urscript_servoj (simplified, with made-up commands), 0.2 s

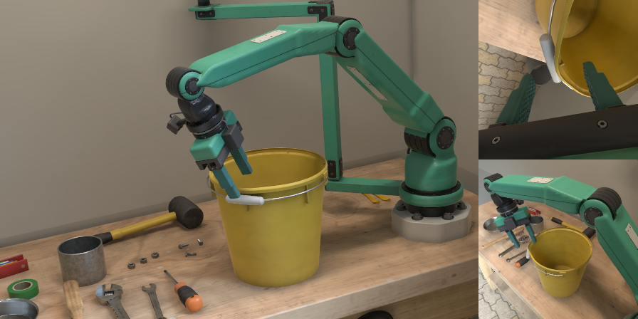R joints 34 38 61 105 57, 401 -272 244, -33 23 -92, -94 -1 34, 58. Camera 1652 327 748, -86 -41 -32, -40 91 -9
servoj([0.5957, 0.6643, 1.0620, 1.8302, 1.0026])
rq_move(120)

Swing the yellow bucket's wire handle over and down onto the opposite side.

servoj([0.5936, 0.6416, 0.9176, 1.9253, 1.0040])
rq_move(69)
